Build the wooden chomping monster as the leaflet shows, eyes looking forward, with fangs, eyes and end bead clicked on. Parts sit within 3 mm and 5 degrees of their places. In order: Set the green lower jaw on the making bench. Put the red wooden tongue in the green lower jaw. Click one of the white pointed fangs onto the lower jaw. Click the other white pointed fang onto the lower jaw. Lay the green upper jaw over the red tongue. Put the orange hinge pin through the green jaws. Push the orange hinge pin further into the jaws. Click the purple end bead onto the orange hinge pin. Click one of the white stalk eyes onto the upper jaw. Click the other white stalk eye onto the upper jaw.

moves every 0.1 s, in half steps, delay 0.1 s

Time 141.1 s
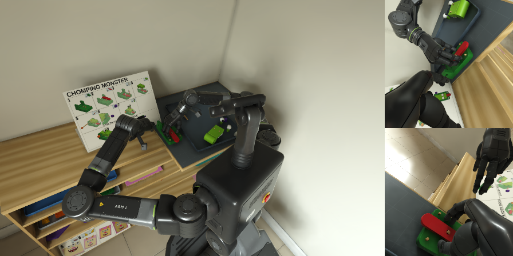C544 R496705451500600500418500443040t515519624i524574626m506574626r490541564l478539559e591662479 L459690429467588533430500429096t515512623i524394624m506394625r490460566l479461560e436665326

R501476499r500499501
R501478499
hold
Rr500500501
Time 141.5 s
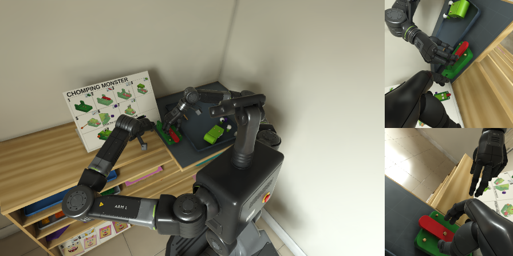C544 R496701451500600501418500443041t515519624i524574626m506574626r490540565l478539559e590661479 L459690429467588533430500429096t515512623i524394624m506394625r490460566l479461560e436665326

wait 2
R505478510503500500500t500505500i500494500m500494500e504484501
R513462525504502501500
R528460561509506505500t500505500i500494500m500494500
R545474590513508509500t499500500i500498500m500498500
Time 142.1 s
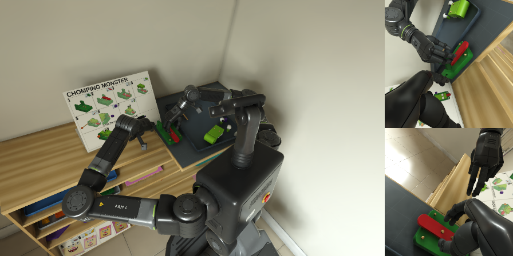C544 R497698453500600502417501444033t515522624i524570626m506570626r490540566l478539559e591658479 L459690429467588533430500429096t515512623i524394624m506394625r490460566l479461560e436665326

R557484616519510512500t500505499i499496499m500496499r500500499
R560486622519510512500t500502500i500499500m500499500r499500500e573496494
R558488623519510512500t500504499i500498499m500498499e568494491
R558486623520510510500t499500500i500501500m500501500
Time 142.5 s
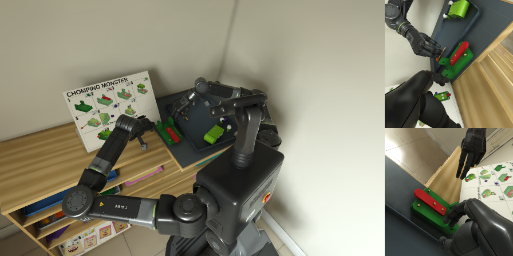C544 R504695470494599511415500448026t515525624i524566625m506566625r490540566l478539559e604658478 L459690429467588533430500429096t515512623i524394624m506394625r490460566l479461560e436665326

R558488623520510510500
R557488622520512510500r501500500
R557488622520512510500m500501500
R558486620523512510500
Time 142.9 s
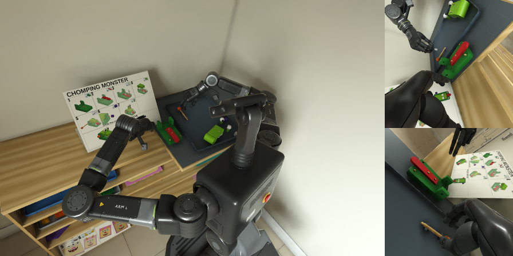C544 R514693495488597523411500454025t515527624i524567625m506567625r489540566l478539559e615658477 L459690429467588533430500429096t515512623i524394624m506394625r490460566l479461560e436665326

R553492611522510509500e521500495
R544502597517508508500e514498497
R527518565512504505500
R512532538
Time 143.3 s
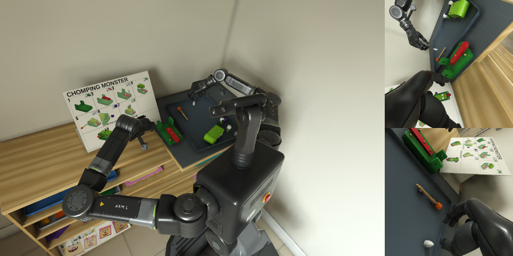C544 R525691520483591538408499461026t515526624i524567625m506567625r490540566l478539559e620658475 L459690429467588533430500429096t515512623i524394624m506394625r490460566l479461560e436665326

R502526513503502500500
hold
R500498497
hold
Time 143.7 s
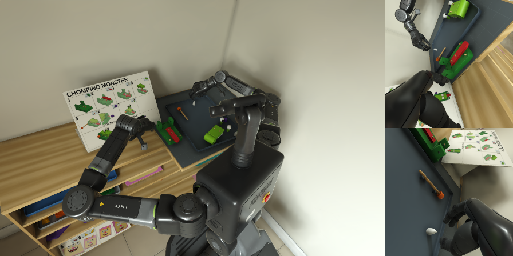C544 R527696526483590540407499462026t515526624i524567625m506567625r490540566l478539559e620659475 L459690429467588533430500429096t515512623i524394624m506394625r490460566l479461560e436666326

hold
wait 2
R498496496
hold
hold
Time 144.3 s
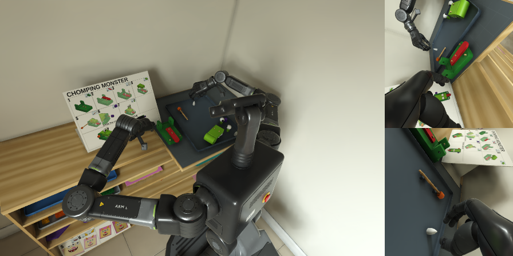C544 R527696526483590540407499462026t515526624i524567625m506567625r490540566l478539559e620659475 L459690429467588533430500429096t515512623i524394624m506394625r490460566l479461560e436665326

hold
R497520500
R496542504
R495558509
R495550509
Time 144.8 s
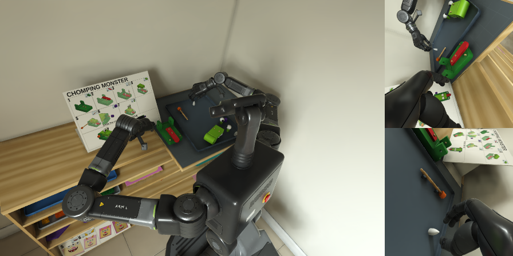C544 R526700526483590540407500462026t515526624i524567625m506567625r490540566l478539559e619661475 L459690429467588533430500429096t515512623i524394624m506394625r490460566l479461560e436665326

R497540506
R499528501
R500512500
hold
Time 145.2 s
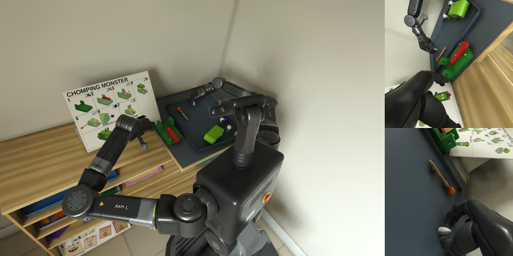C544 R525709528483590540407499462026t515526624i524567625m506567625r490540566l478539559e618664476 L459690429467588533430500429096t515512623i524394624m506394625r490460566l479461560e436666326

hold
Rt500502500i500498500m500497500
Rt500504500i500496500m500495500
Rm500495500
Rt500504500i500496500m500495500
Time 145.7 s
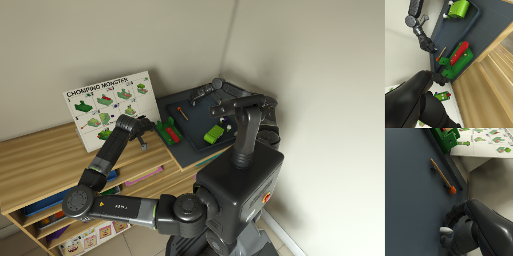C544 R525709528483590540407499462020t515529624i523564625m506564625r490540566l478539559e618664476 L459690429467588533430500429096t515512623i524394624m506394625r490460566l479461560e436665326

Rt500503500i500496500m500495500
Rt500503500i500496500m500495500
Rt500503500i500495500m500495500
Rt500503500i500495500m500495500
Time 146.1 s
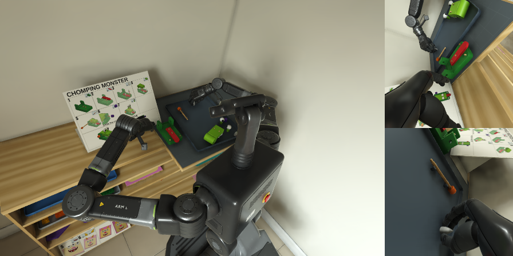C544 R525709528483590540407499462012t515532624i523560625m506558625r490540566l478539559e618664476 L459690429467588533430500429096t515512623i524394624m506394625r490460566l479461560e436665326

Rt500499500i500495500m500499500
Rt500502499i500499499m500499499
Rt501508498i500499499m500497498r500500498l501500499
Rt501511497i500499499m500496498r500500497l501500497
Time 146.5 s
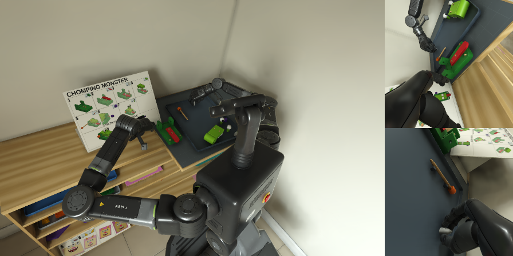C544 R525709528483590540407499462010t515532624i524557625m506556625r490540566l478539559e618664476 L459690429467588533430500429096t515512623i524394624m506394625r490460566l479461560e436666326

Rt501506499m500497499
Rt501506498r500500497
Rr499500497l500500498
Rl500500498
Rt501505499r500500497l500500498
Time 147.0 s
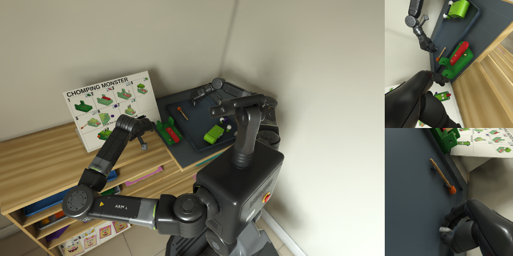C544 R525709528483590540407499462008t515534624i524558625m507556625r491540562l479540556e618664475 L459690429467588533430500429096t515512623i524394624m506394625r490460566l479461560e436666326

Rr500501498l500501498
R500486497501498499500
R498464493501496499500t501507498i499497499r500501499
R493448475501486501500t500506498i499498499r500501499l500501499
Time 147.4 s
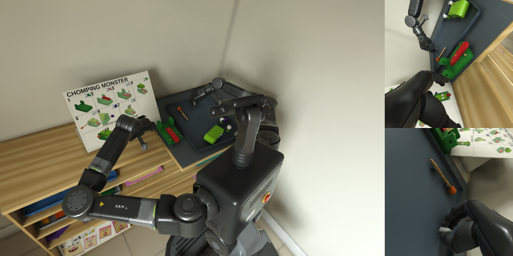C544 R526708528483590540408500462009t515533624i524558625m507556625r490541559l478541553e618664476 L459690429467588533430500429096t515512623i524394624m506394625r490460566l479461560e436666326

R487446445500472500500t500505499
R482460413500456500500e503488500
R476472389500444500500l501500500
R474484377500436500500t501506498
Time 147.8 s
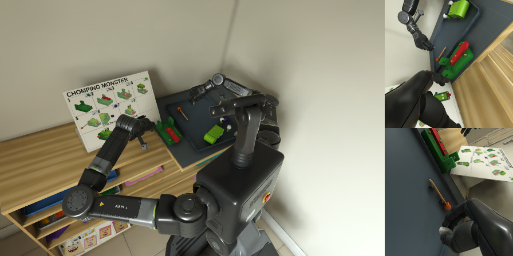C544 R523700519477590538415500447009t515533624i523558625m507556625r490542558l478541552e618662476 L459690429467588533430500429096t515512623i524394624m506394625r490460566l479461560e436665326

R471486374500432500500t501507498i500497499
R470486373499430499500t501508498m499496498r500501499l500500499
R470486373497432500500i499496499r500501498e465504509
R471486371497432500500t500508498e455502511
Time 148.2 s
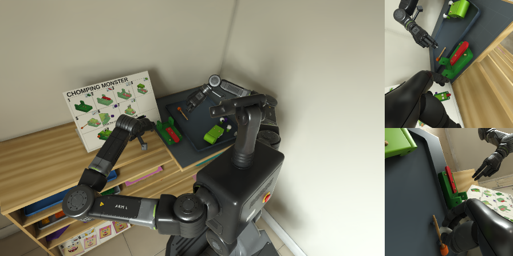C544 R517697493462590523449501414008t515534624i524558625m506556625r490542558l479541552e616662476 L459690429467588533430500429096t515512623i524394624m506394625r490460566l479461560e436665326

R471488371499432499500e447502511
R470488373499432499500e433506512
R469488374500432500500e423504511
R470492384499436501500
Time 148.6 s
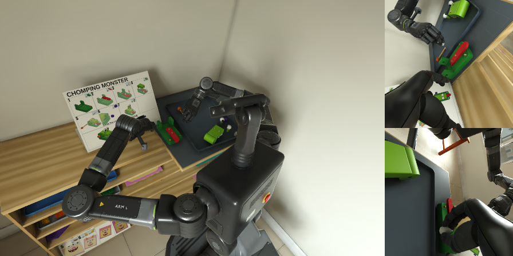C544 R512696468457590504491500400007t515534624i523558625m506555625r490543556l478541551e607663478 L459690429467588533430500429096t515512623i524394624m506394625r490460566l479461560e436665326

R474504401500446500500
R482520427499462499500
R491534459499480499500t500504499m501498500
R498534485r500500501
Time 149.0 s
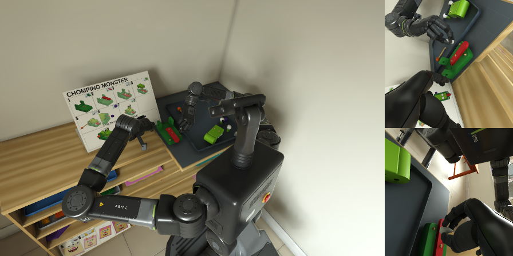C544 R508696451457590491522500402007t515534624i523558625m506555625r490543556l478541551e595665478 L459690429467588533430500429096t515512623i524394624m506394625r490460566l479461560e436665326

R501520496499498501500t500505499l500500501
Ri500497499
hold
hold
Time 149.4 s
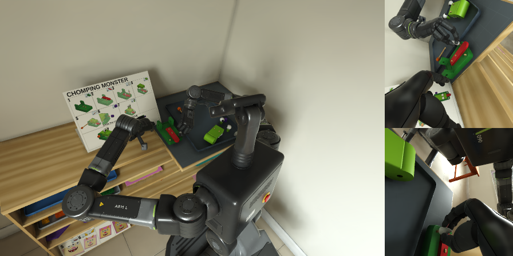C544 R508701449458590488525499403008t515534624i524557625m507556626r490543558l478541552e594667478 L459690429467588533430500429096t515512623i524394624m506394625r490460566l479461560e436665326

hold
hold
R501500501
hold
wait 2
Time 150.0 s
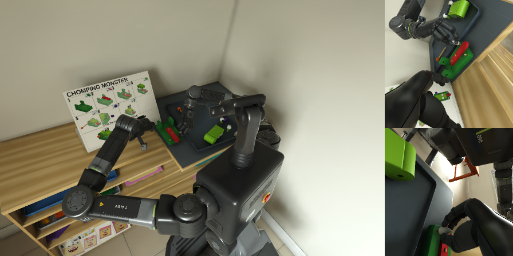C544 R508701450458590488525499403008t515534624i524557625m507556626r490543558l478541552e594667478 L459690429467588533430500429096t515512623i524394624m506394625r490460566l479461560e436665326

R500500500501500496500
R499502499501502493500
R499508499
R500512497t501506498m499497498r500499501l501499501
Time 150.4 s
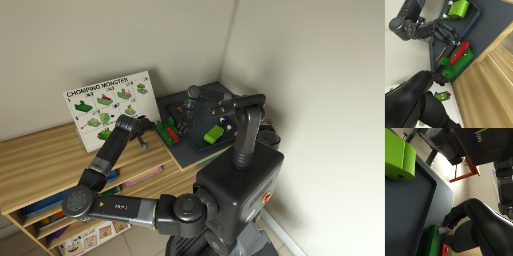C544 R508702450460591489525499403008t515534624i524557625m507556626r490543558l478541552e593667478 L459690429467588533430500429096t515512623i524394624m506394625r490460566l479461560e436665326

R501510499
R501506499
hold
hold
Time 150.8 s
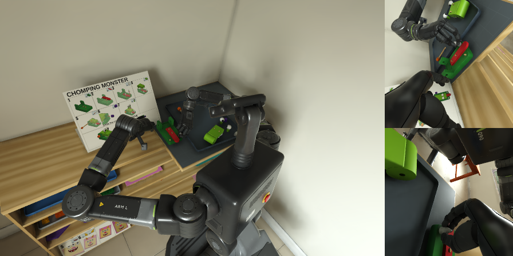C544 R507704450460591489525499403008t515534624i524558625m506555625r490542559l479540553e593668478 L459690429467588533430500429096t515512623i524394624m506394625r490460566l479461560e436665326

hold
R501502499t501507498i499497499
R501504499t502513496i499494498m500495498
R501510499t502516495i498493498m500493497r499501499l500501499
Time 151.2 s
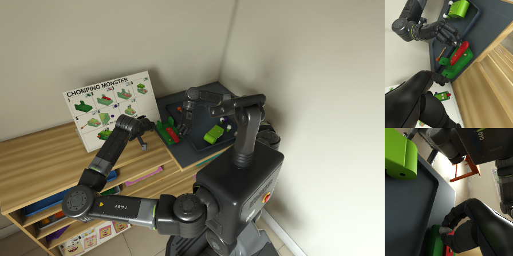C544 R507704450460591489525499403007t515534624i524557625m506555625r490542559l479540553e593668478 L459690429467588533430500429096t515512623i524394624m506394625r490460566l479461560e436665326

R501514499t503518493i498492497m500492496r499501498
R501518499t503520493i498491497m499492496l500501498
R501522499t504522491i498490496m499491495r500501498e497502500
R501522499t504522492
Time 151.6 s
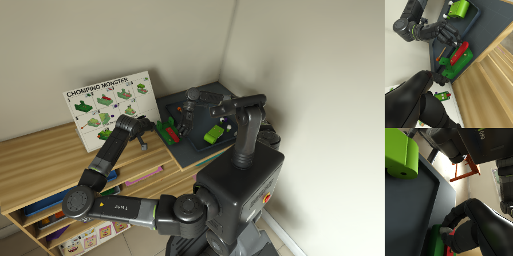C544 R507705450460591489524499403006t514535624i523557625m506554625r490542557l478542552e593669478 L459690429467588533430500429096t515512623i524394624m506394625r490460566l479461560e436665326

R501522499t504521492m500491496
hold
hold
R500514500
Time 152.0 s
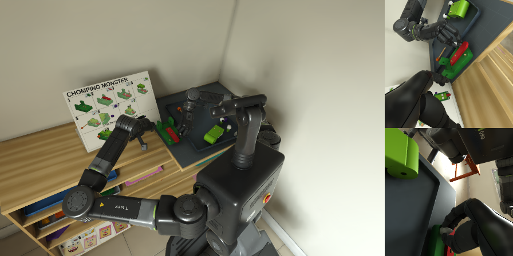C544 R507705450459591489524499403006t513534624i523556624m506554624r490543556l478542551e593668478 L459690429467588533430500429096t515512623i524394624m506394625r490460566l479461560e436666326

R501506499
R501500499
R501494499
hold
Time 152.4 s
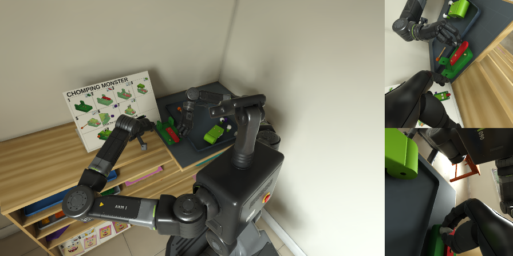C544 R507705450460591489524499403006t514535624i523556625m506554625r490543556l478542551e593668478 L459690429467589533430500429096t515512623i524394624m506394625r490460566l479461560e436666326

hold
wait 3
R501496499t501511497i499495499m500495498
Rt499500500i500499500m500500501
Rt500499500i500501500m500501500
